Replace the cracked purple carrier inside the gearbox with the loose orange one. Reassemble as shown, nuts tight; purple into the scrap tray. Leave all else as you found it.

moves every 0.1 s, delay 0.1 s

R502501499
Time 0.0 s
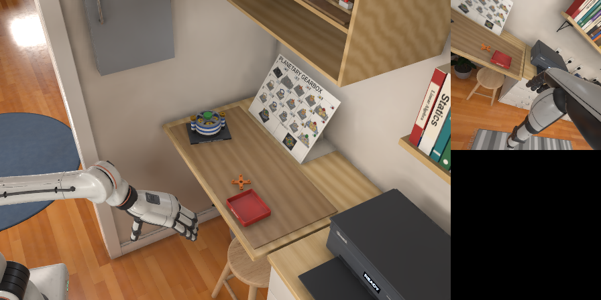C541 R457758450500600500598500522136t521485675i530648677m506649678r482650673l460647646e327709427

R501501499 B502502500
B509506500
B518511500
B526517501
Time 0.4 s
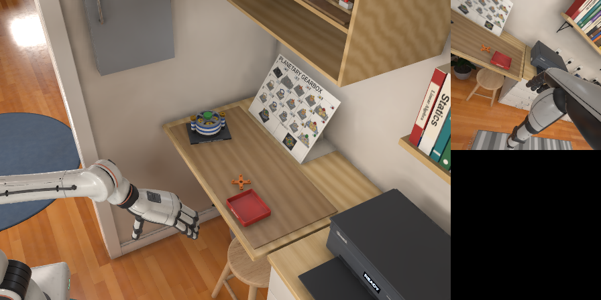C541 R458757452500600500598500522136t521484675i530648677m506649678r482650673l460647646e328709429

B533522501
B540527500
B547530500
R502502499 B551533501
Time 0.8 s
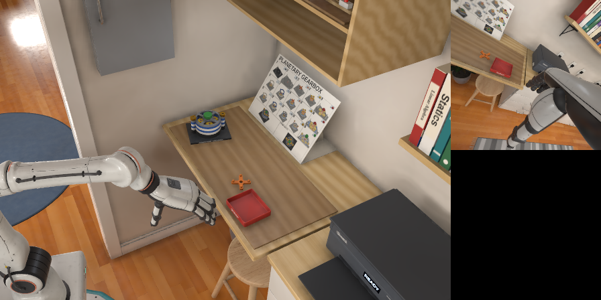C541 R472758466500600500598500522136t521484675i530648677m506649678r482650673l460647646e340709441

B554535501
B555537501
B555537501
B554535501
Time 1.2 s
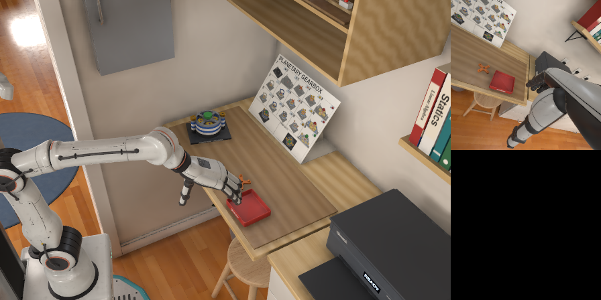C541 R491758487500600500597500522136t521484675i530648677m506649678r482650673l460647646e359709461

B552534501
B548530500
B543526499
B537522500
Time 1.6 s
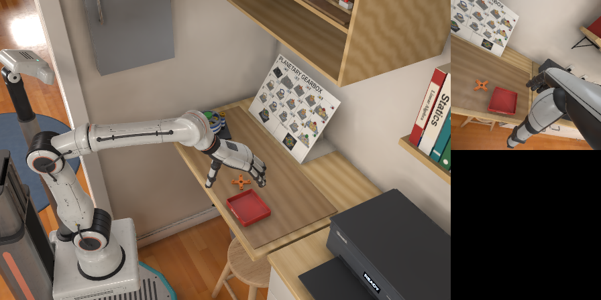C541 R511759506499600500597501522136t521484675i530648677m506649678r482650673l460647646e377709481

B529519501
B521515501
B512509501
hold
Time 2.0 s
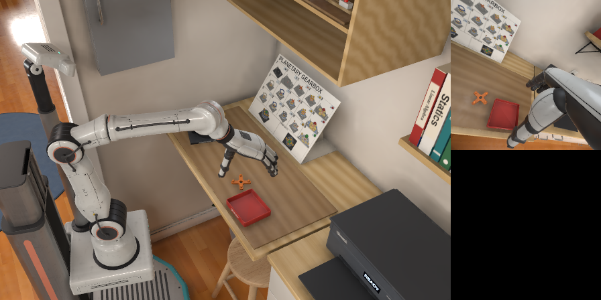C541 R520758517499600499597501523136t521484675i530648677m506649678r482650673l460647646e387709491

hold
R499499499500500500500 B500500500
hold
Ri501500500m501500500r500482502l500495503
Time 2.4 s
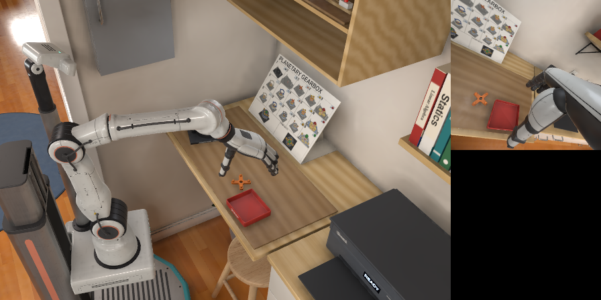C541 R520758517499600499597501523136t521484675i530648677m506649678r482650673l460647646e388709492

Ri503500500m502500500r500445491l503462510
Ri503500500m503500500r502414454l509421491
Rr504430429l510416449
Rr502469438l505451434
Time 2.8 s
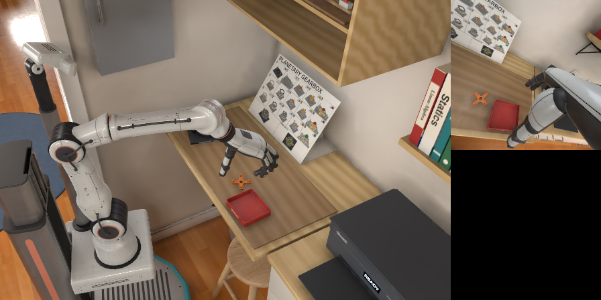C541 R520758517499600499597501523136t521485675i533648677m508649678r484572645l467583648e388709492

Ri501500500r501494471l501490454
Rr501499493l501501484
Rt500501500i500497501m500499500r501500494l501501493
R497500505500499500500t500506502i500491501m500493500
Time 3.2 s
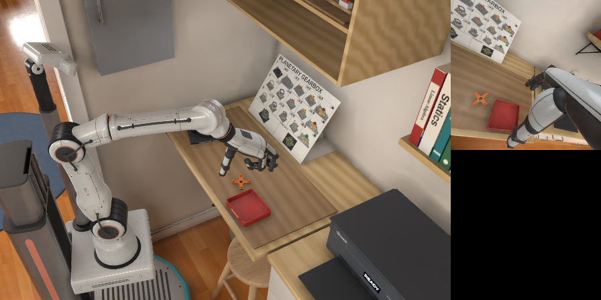C541 R520758517499600499597501523136t521484675i534648677m509649678r486556599l470555589e388709492

R493501514501497499500t500511501i500486501m500488500
R489503526501494499500t500515501i500488500m500488500
R486505537500492500500t500512500i500490500m500488500
R485505544500491500500t500510500i500489500m500488500
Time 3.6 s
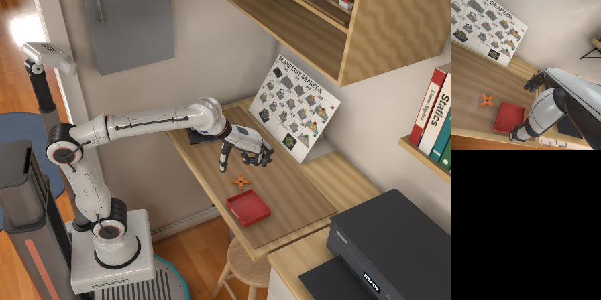C541 R517759525500600500596500529115t522498677i533633678m509637678r486557594l470555585e386710491

R484505545501490500500t500511500i500489500m500488500
R483506547501489500500t500512500i500490500m500488500
R483506547501490501500t500511500i500489500m500488500
R484506547501490501500t500510500i500489500m500488500
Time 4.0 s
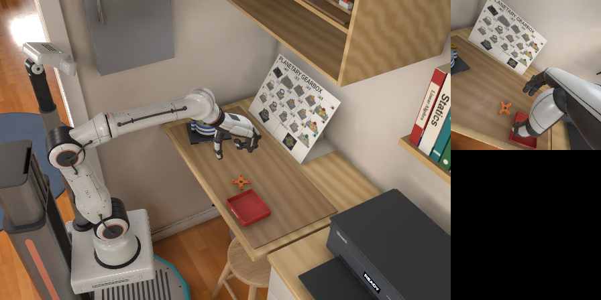C541 R509762546500600499590500543087t521512677i533620678m509621678r486557594l470555585e387710488

R484506547502490500500t500509500i500489500m500488500
R483505547502490500500t500509500i500488500m500488500
R483505547502490501500t500509500i500494500m500495500
R484506547502490500500t500509500i500495500m500495500
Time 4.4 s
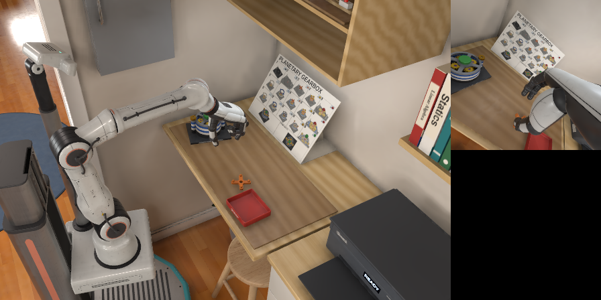C541 R502764567500600499583501556060t521523677i533605678m509606678r486557594l470555585e392709487

R484506547502490500500t500505499i500496499m500496499r500500499l500500499
R483506547501490501500t500499500i500498500m500499500l500501500
R483506547501490501500t500500499i500499500m501500500
R484506547502490500500t501514498i500494499m500494499r500500498l501500498
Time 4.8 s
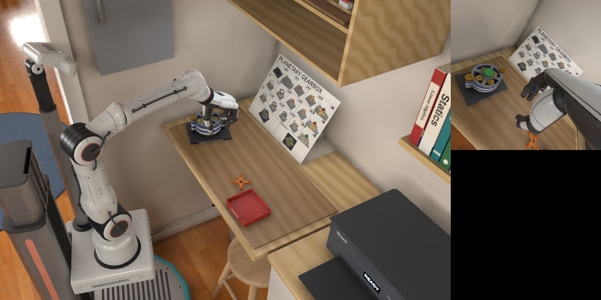C541 R495768588500600498573501568052t521528676i533601678m509603678r486557594l470556584e399708490

R484505547502490500500t500503500i500501500m500499500r499500500l501500500
R484505547502490500500r500500501
R484506546502490500500l500500501
R484506544502490501500i500501500
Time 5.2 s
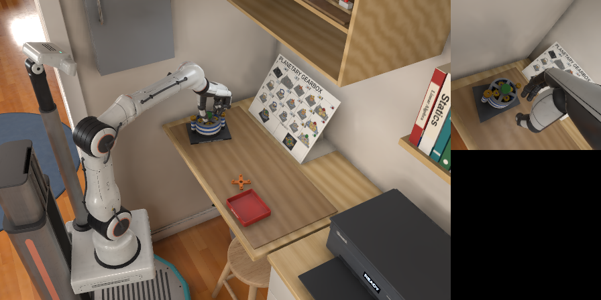C541 R488770609501600498562501579047t521533676i533601678m509601678r486557594l470556584e406708498

R486506541502491501500
R490508530502494500500
R494510517502496500500
R497507507
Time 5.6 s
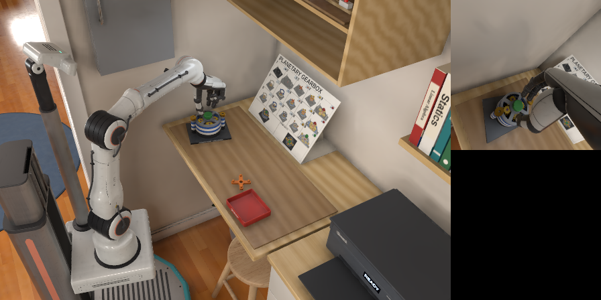C541 R482774625500600499552501585049t521531676i533602678m509602678r486557594l470556584e412710508

R500503501
hold
hold
hold
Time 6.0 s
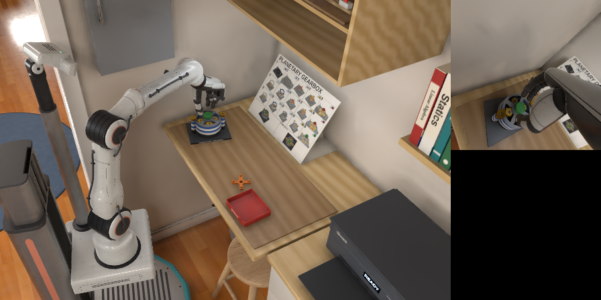C541 R482775626500600500551500586049t521531676i533602678m509602678r486557594l470556584e413710509

hold
hold
R500498498
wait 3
R503500501
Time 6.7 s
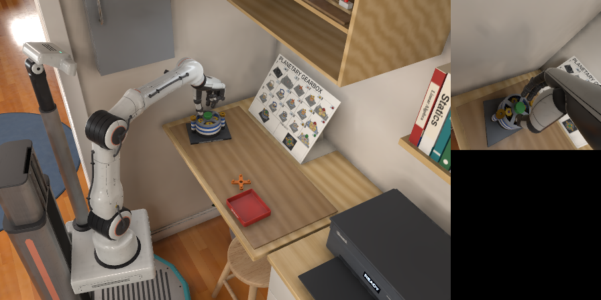C541 R482775626500600500551500586049t521531676i533602678m509602678r486557594l470556584e412710508

R506502502500501500500
R504509501
R501516499
R499518499
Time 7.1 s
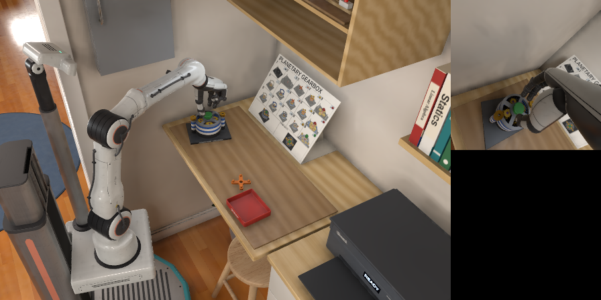C541 R484777627500600500552500585049t521531676i533602678m509602678r486557594l470556584e414710510

R500515499
R499509499
hold
hold
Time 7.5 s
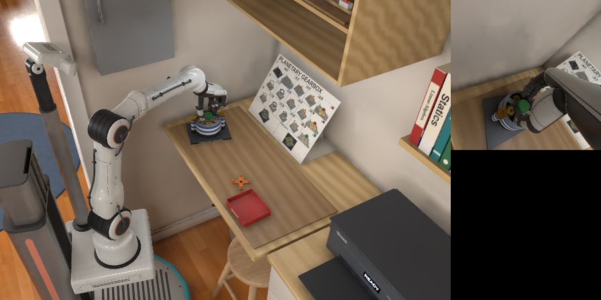C541 R484784627500600500552500585049t521531676i533602678m509602678r486557594l470556584e414710510

R500498499
Rt500503500i500497500m500498500
Rt500505500i500495500m500495500
hold
Rt500504500i500495500m500495500
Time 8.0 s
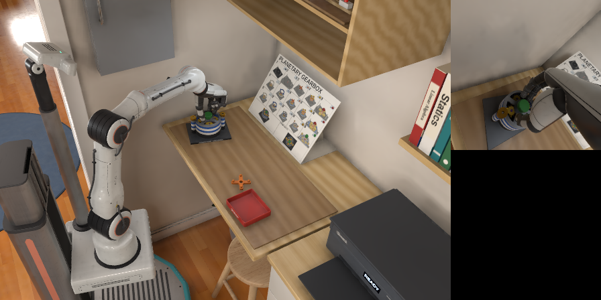C541 R483784627500600500552500585044t521534676i533599678m509600678r486557594l470556584e414710510

Rt500503500i500495500m500495500
Rt500503500i500495500
Rt500504500i500495500m500495500
Rt500504500i500495500m500495500
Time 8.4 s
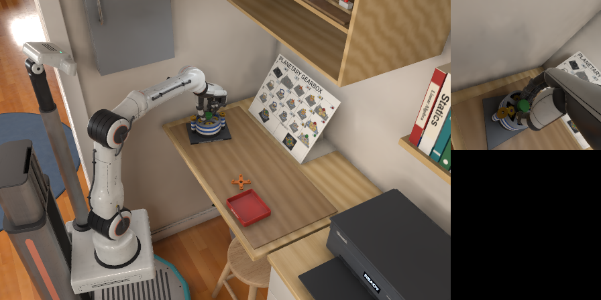C541 R483784627500600500552500585033t522538676i533593678m509593678r486557594l470556584e414710510

Rt500499500i500498500
Rt500503499m500500499r500500499
Rt500507498i500498499m500499499r500500497l500500498
Rt501512497i499496498m500498498r500500496l501500496
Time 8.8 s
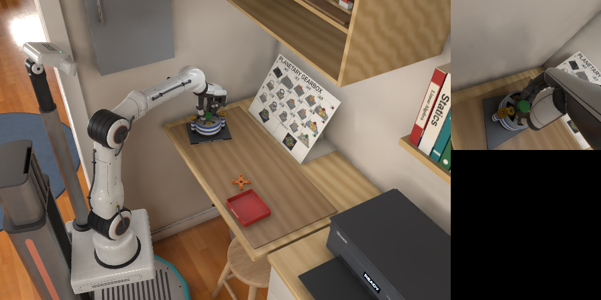C541 R483784627500600500552500585031t522539677i534590678m509591678r486557593l470556584e414710510

Rt501510498m500496499r500500496l501501496
Ri499495499r500500496l501501496
Rr499500496l501501496
Rm500495498r499500496
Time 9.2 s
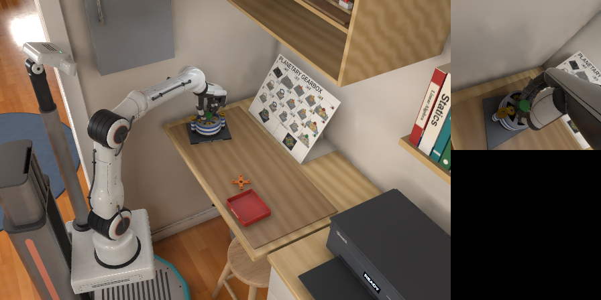C541 R483784627500600500552500585029t522541676i533591678m509591678r486557589l470556580e414710510

Rr500501496l500501497
R500498499r500501496l500501497
R501490497
R504483493m500496499r499501497l500501497
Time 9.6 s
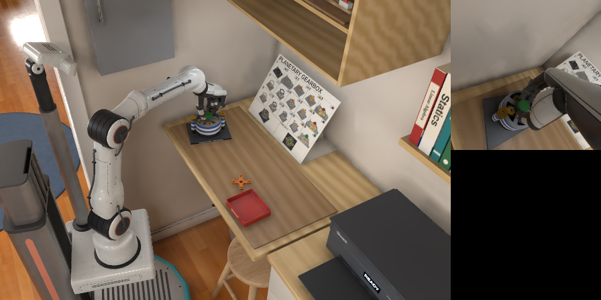C541 R483784627500600500552500585028t522540676i533590678m509591677r486558584l470558576e414710510

R512486480
R521496466r500502498l500501498
R526504459
R528509457
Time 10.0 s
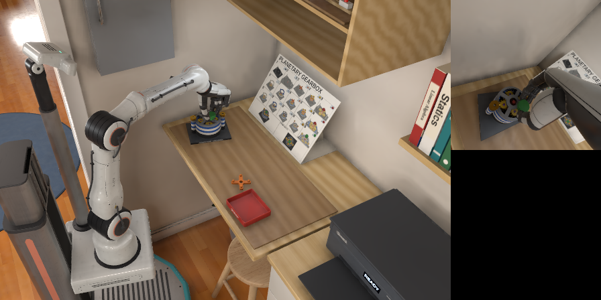C541 R489779619500600500552500586029t522540676i533590678m509591678r486559581l469559573e412709506

R528513457r499502499
R527516458
R527517458
R527517459
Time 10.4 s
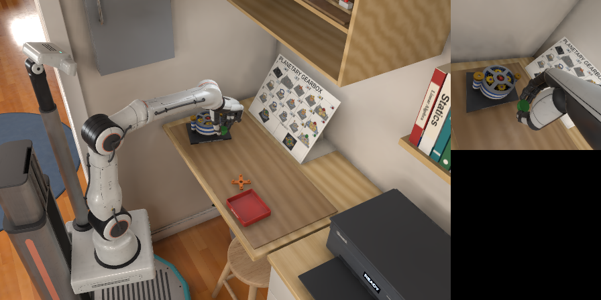C541 R502786598500600501552499586029t522540676i533590678m509591678r485561580l469559572e411709501

R528517458
R526518459
R524519462
R520520469
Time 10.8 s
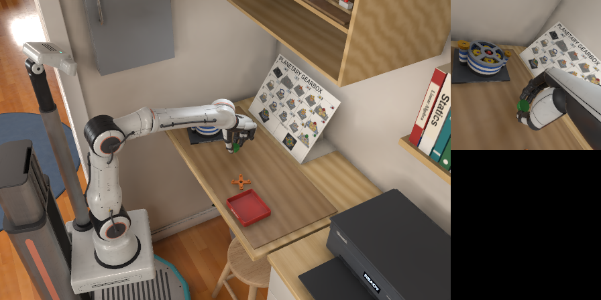C541 R513793582500600501552499586029t522540676i533590678m509591678r485561580l469559572e413709500

R512520481
R503518494
R499510499
R499502500
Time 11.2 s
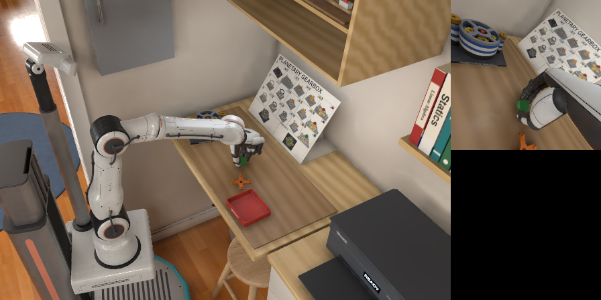C541 R519802574499600501552500586029t522540676i533590678m509591678r485561580l469559572e417709500

hold
hold
Rt500507499i500497499m500497499
Rt500502500i500499500m500499500
Rt500499500i500501500m500501500
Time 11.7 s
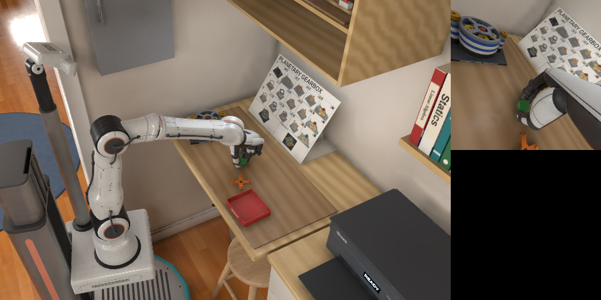C541 R519802574500600500552500586030t522539677i534590678m509591678r485561580l469559572e417709500

Rt500499500i500502500
Rt500498500i500502500m500502500
Rt500498500i500503500m500503500
Rt500494500i500507500m500507500r500499502l500499502
Rt500493500i500509500m500508500r500500505
Rt500495500r500498505l501497507
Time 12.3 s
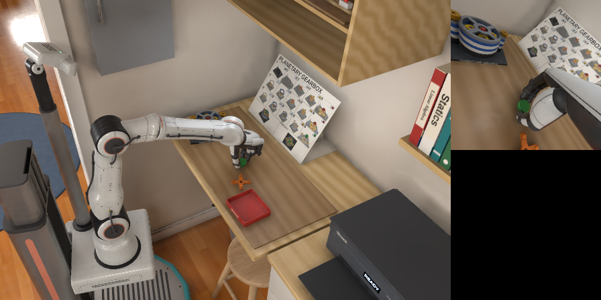C541 R519803574500600500552500586037t521536677i534595678m509595678r485561580l469559573e417709501

Rm500503500r501496506l501499504
Rr500497506l502497505
Rr500498505l501498504
Rl501498504
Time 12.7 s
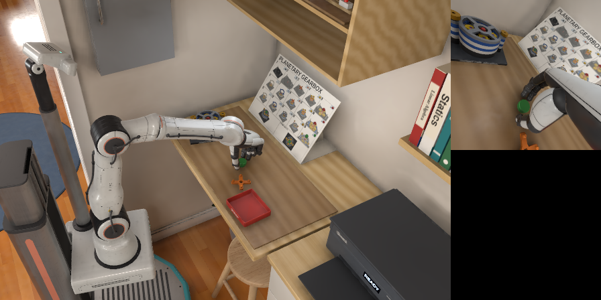C541 R519803574500600500552500586049t521531677i534601678m509601678r486557588l469556579e417709501

Rr500500503
R499497499l500500502
R499489499r500501502l500501502
R499480501r500501502
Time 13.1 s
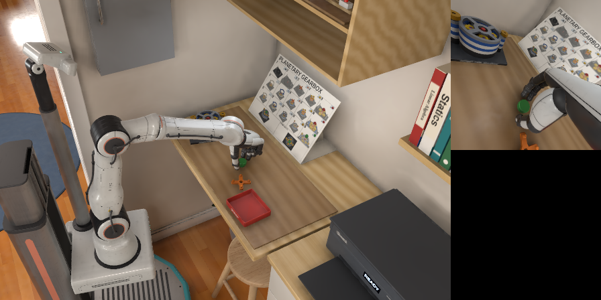C541 R519802574500600500552500586049t521531677i534601678m509601678r486556592l470554583e417709500

R495474512500505500500
R491473525500510500500
R487477534500513500500
R485484538500515500500
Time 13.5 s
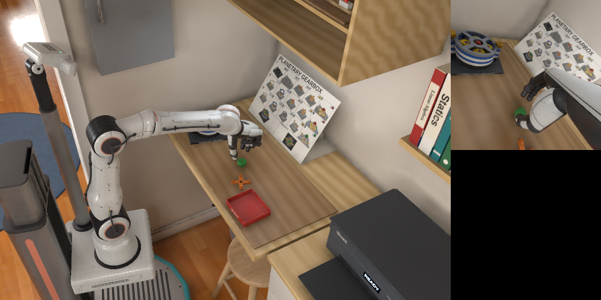C541 R516791581500600500560500580049t521531677i534601678m509601678r486557594l469555584e413709500

R485488540500517499500
R485488541500517499500
R484487542501516500500
R483487543501517500500
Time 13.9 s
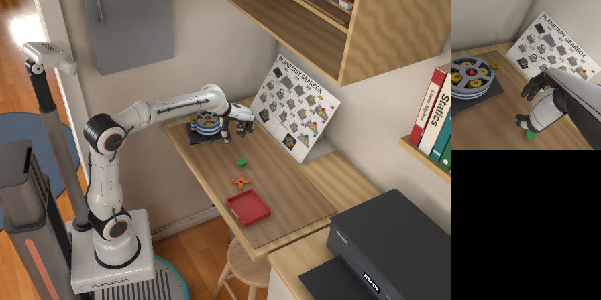C541 R511786597500600500577500564049t521531677i534601678m509601678r486557594l470555584e413709503

R483487543500518500500
R484487543500517500500
R485488541500517500500
R486490538500516500500
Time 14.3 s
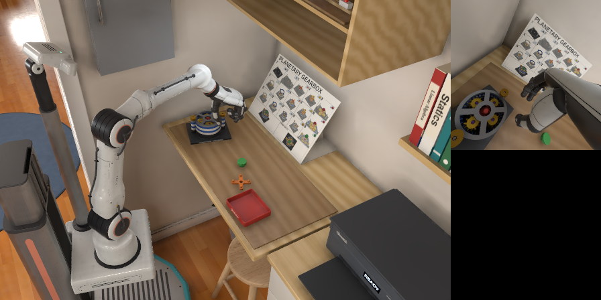C541 R503780619500600500592500538049t521531677i534601678m509601678r486557594l470555584e418712517

R489496529500511500500
R493504518500506500500
R496506508500503500500
R498502502501501500500
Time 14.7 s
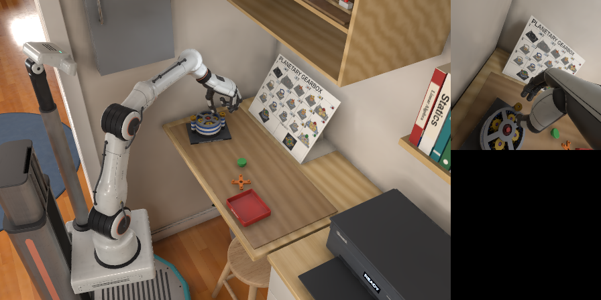C541 R499779630500600499597500524049t521531677i534601678m509601678r486557594l470555584e420715526

hold
hold
R501500498t500501500i500498500m500499500
R502501497499500500500t500505500i500494500m500495500
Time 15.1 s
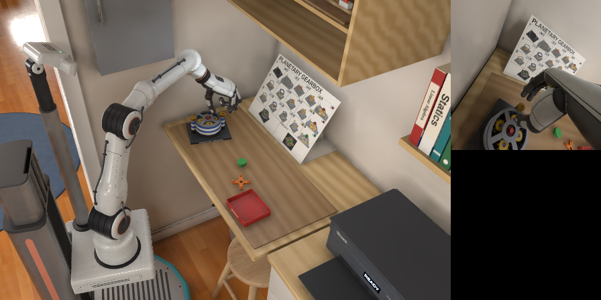C541 R499780631500600500597500523049t521531677i534601678m509601678r486557594l470555584e420716526

R502504498
R500508499t500505500i500494500m500495500
R499508499t500504500i500496500m500495500
R499506499t500504500
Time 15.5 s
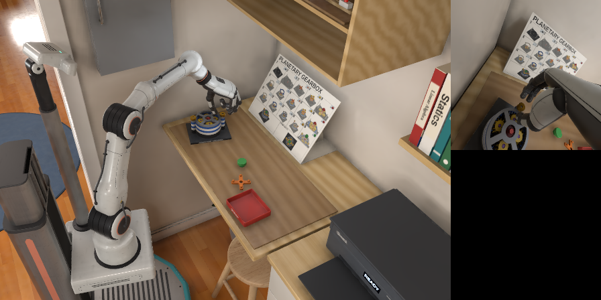C541 R499782630500600499597500523038t522536677i534595678m509596678r486557594l470555584e420716527

Rt500503499i500497499m500498499r500500499
R500500499t501512497i499494498m500495498r500500496l501501497
Rt500501500i500501500m500500501r500499500l501500500
Rm500501501r500500501
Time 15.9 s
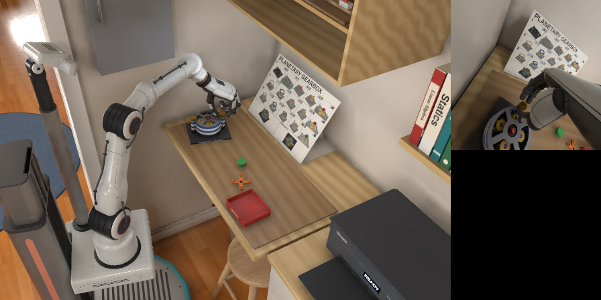C541 R499784630500600499597500523028t522542676i534590677m509592677r486557592l470555584e420716526

Rt499494501i500501501m500500501
Ri500496500m500495500l500500501
hold
Ri500495500m500495500
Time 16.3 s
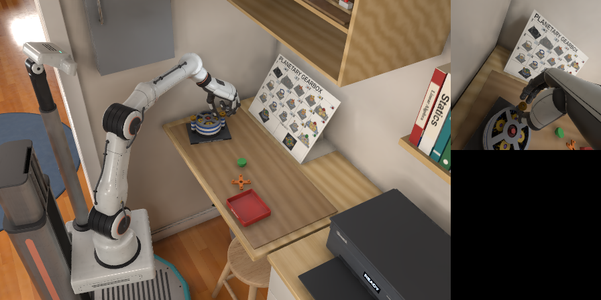C541 R499784630500600499597500523030t521539676i533591678m509590678r486557593l470555584e420716527

Ri500496500m500495500
Ri500496500m500495500
Ri500495500m500495500
Rm500500499
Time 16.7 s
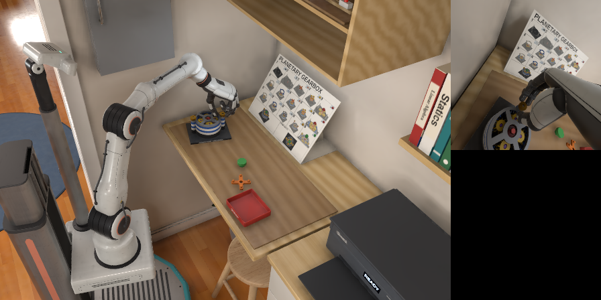C541 R499784630500600499597500523025t521539676i534585678m509584678r486557594l470555585e420716527

Rt500502500i500499500m500498499
Rt501508499i499498499m500495498r500500498l500501498
Rt501514497i499495497m499492497r500500496l501500496
Rt501516496i498492497m499491496r500500496l501501496
